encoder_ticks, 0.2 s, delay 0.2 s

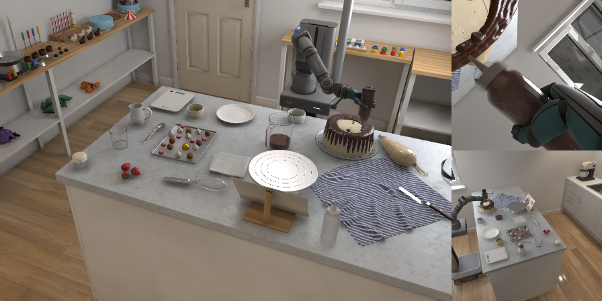R joints 7 38 45 90 -86 -39 -40, 536 399 248, 77 64 -4, -64 77 0, 23, tips 13 22 103, 18 61 103, 4 54 104. Torso joints 577. Base. Camera 2326 477 1162, -76 -32 -57, -39 92 1
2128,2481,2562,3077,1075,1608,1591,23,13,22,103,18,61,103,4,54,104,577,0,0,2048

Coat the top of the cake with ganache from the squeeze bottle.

2144,2510,2512,3004,983,1544,1681,8,16,51,92,17,45,100,4,47,102,577,0,0,2048
